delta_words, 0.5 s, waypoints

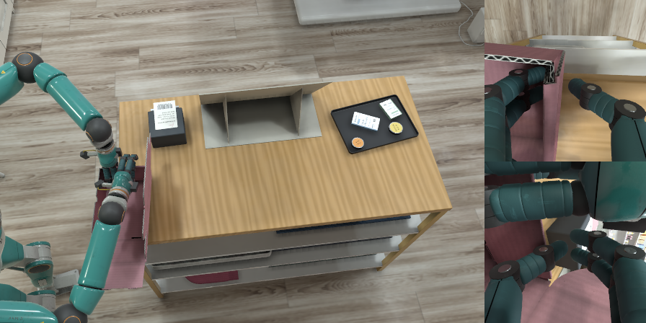R -341 1286 682, 7 40 92, -1 -92 40, 2, tips 0 -6 142, 12 13 146, -12 13 146. L -412 1353 680, -2 100 -8, -8 8 99, 22, tips 0 12 144, 12 -27 147, -12 -28 146. Base. Camera 2203, 1 88 47, 100 -1 0

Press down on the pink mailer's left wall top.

R right 1 down 17 near 2 tipnear 1 tipleft 1 open 37t500463508i500500500m500500500 L right 3 near 4 open 14t500511501i500497500m500496500 B500500500
